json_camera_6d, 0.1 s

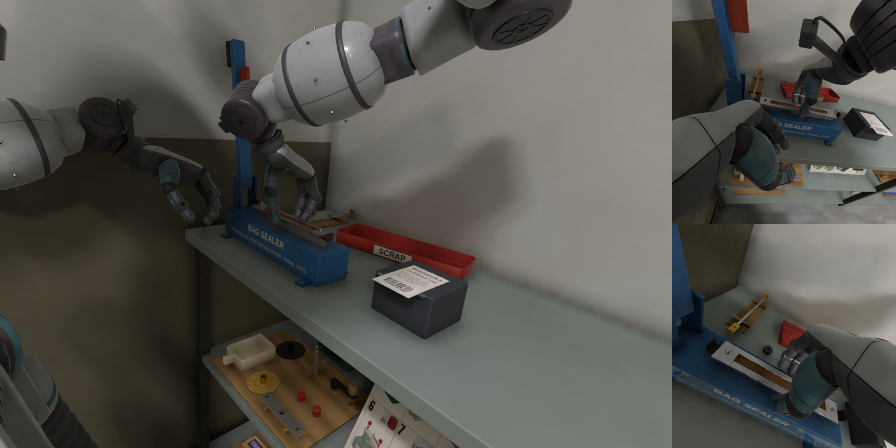R -105 -20 839, -9 95 30, 75 -14 65, 46, tips 21 25 153, 34 91 155, 9 92 155. L -277 -22 764, 46 86 -23, -57 8 -82, 30, tips 21 -33 153, 30 -83 155, 6 -83 155. Base. Camera 334, 10 -95 -29
{"right": {"position": [-0.105, -0.020, 0.839], "rotation": [-0.660, -0.281, 0.697, 0.746, -0.138, 0.651], "gripper": 0.046, "thumb": [0.021, 0.025, 0.153], "index": [0.034, 0.091, 0.155], "middle": [0.009, 0.092, 0.155]}, "left": {"position": [-0.277, -0.022, 0.764], "rotation": [0.687, -0.506, -0.521, -0.566, 0.077, -0.821], "gripper": 0.030, "thumb": [0.021, -0.033, 0.153], "index": [0.030, -0.083, 0.155], "middle": [0.006, -0.083, 0.155]}, "base": [0.000, 0.000, 0.000]}

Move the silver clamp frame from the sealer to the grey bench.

{"right": {"position": [-0.105, -0.020, 0.839], "rotation": [-0.659, -0.281, 0.697, 0.747, -0.140, 0.650], "gripper": 0.045, "thumb": [0.021, 0.027, 0.153], "index": [0.034, 0.090, 0.155], "middle": [0.009, 0.090, 0.155]}, "left": {"position": [-0.277, -0.022, 0.764], "rotation": [0.687, -0.506, -0.521, -0.566, 0.076, -0.821], "gripper": 0.031, "thumb": [0.022, -0.033, 0.153], "index": [0.030, -0.083, 0.155], "middle": [0.006, -0.083, 0.155]}, "base": [0.000, 0.000, 0.000]}
